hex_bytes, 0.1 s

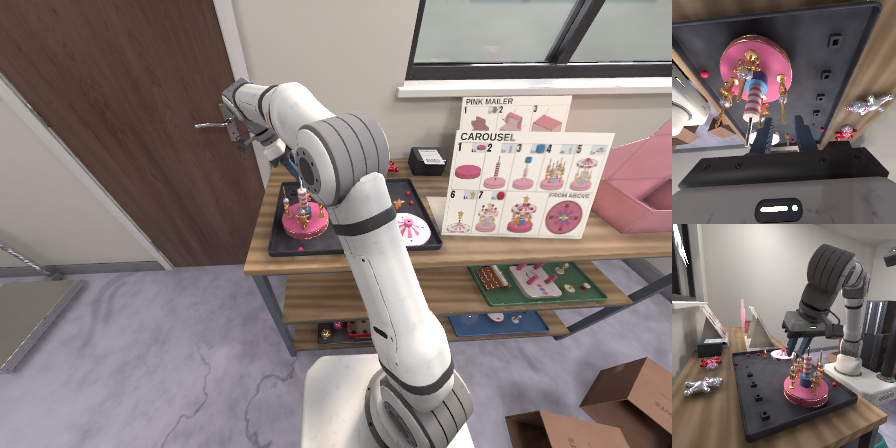R -105 359 566, 47 88 3, -6 -1 100, 30. Base. Camera 518, 0 71 71, 100 0 0

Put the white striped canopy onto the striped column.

7007D784377480A6F5BA9800800800
